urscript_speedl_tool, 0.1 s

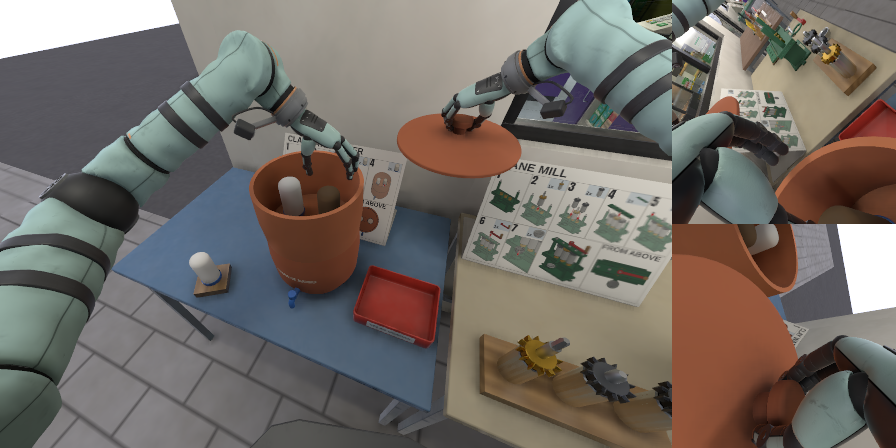R 258 236 506, 12 90 42, -96 0 28, 23, tips 12 20 104, 17 56 105, 4 55 105. L -18 269 395, 9 99 10, -97 7 23, 67, tips 13 0 105, 18 -80 105, 3 -79 105. Base. Head 8 38. Camera 654, -1 72 69, 100 2 0

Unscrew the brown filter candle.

speedl(in_tool([0.000, 0.000, 0.000, 0.00, 0.00, 0.00]), a=5) # right
rq_move(228) # right
set_thumb([0.000, 0.000, 0.000]) # right
set_index([0.000, 0.000, 0.000]) # right
set_middle([0.000, 0.000, 0.000]) # right
speedl(in_tool([-0.040, 0.024, 0.039, -0.12, 0.23, 0.65]), a=5) # left
rq_move(40) # left
set_thumb([0.000, 0.000, 0.000]) # left
set_index([0.000, 0.000, 0.000]) # left
set_middle([0.000, 0.000, 0.000]) # left
set_base([0.000, 0.000, 0.00])
set_head([0.00, 0.00])
